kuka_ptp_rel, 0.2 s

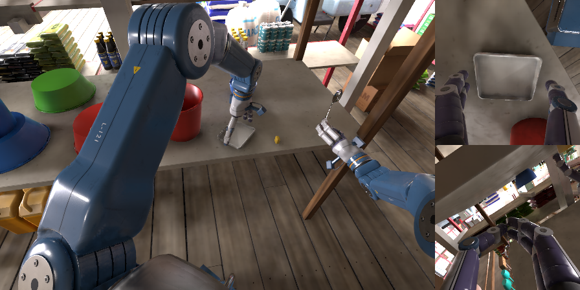R joints 101 -12 59 131 -63 149, 770 70 800, 59 81 2, -72 51 47, 0, tips 0 -9 144, 12 6 146, -12 7 146. L joints 129 11 75 -12 -53 0, 627 319 755, 0 4 -100, -100 -2 0, 126, tips 0 75 146, 12 -74 147, -12 -74 147. Torso joints 528. Camera 139 47 1289, 53 40 -75, 59 -81 -1

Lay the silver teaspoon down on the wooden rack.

L: PTP_REL {A1 -0.62, A2 0.02, A3 -0.19, A4 0.08, A5 0.39, A6 -0.37}
